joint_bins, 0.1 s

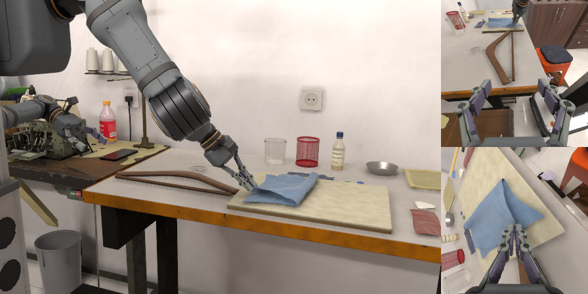R joints -27 40 112 -6 -86 -18, 331 -495 54, 11 -65 -76, -56 59 -58, 1. L joints 14 2 78 63 -102 85, 451 29 107, -19 -86 -47, -98 21 0, 90. Torso joints 777. Camera -687 -624 408, 95 20 -24, 21 -98 1

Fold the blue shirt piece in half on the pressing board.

124 128 131 125 129 131 1 128 128 128 128 128 128 217 128
